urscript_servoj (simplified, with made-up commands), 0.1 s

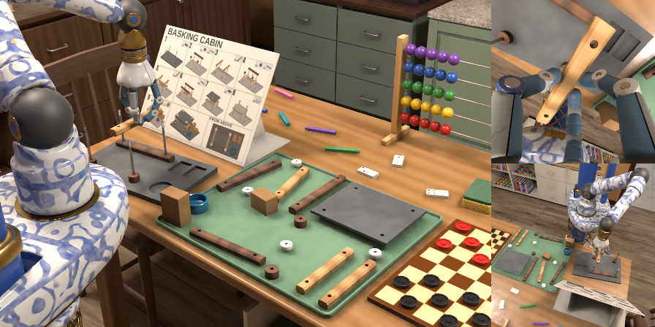R joints -65 53 -79 119 61 66 58, 445 53 165, 0 2 -100, -21 -98 -2, 22, tips 0 -24 147, 14 9 145, -12 9 145. Torso joints 531. Base. Camera -786 -801 840, 79 37 -48, 41 -91 -4
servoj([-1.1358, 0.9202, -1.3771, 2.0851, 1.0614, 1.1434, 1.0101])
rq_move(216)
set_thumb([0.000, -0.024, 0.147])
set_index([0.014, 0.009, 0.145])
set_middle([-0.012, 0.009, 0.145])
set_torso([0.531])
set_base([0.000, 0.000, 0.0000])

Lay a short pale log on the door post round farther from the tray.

servoj([-1.2038, 0.9396, -1.3649, 1.9828, 1.0562, 1.1925, 1.1601])
rq_move(243)
set_thumb([0.000, -0.017, 0.144])
set_index([0.011, 0.006, 0.143])
set_middle([-0.010, 0.005, 0.143])
set_base([0.000, 0.000, 0.0002])
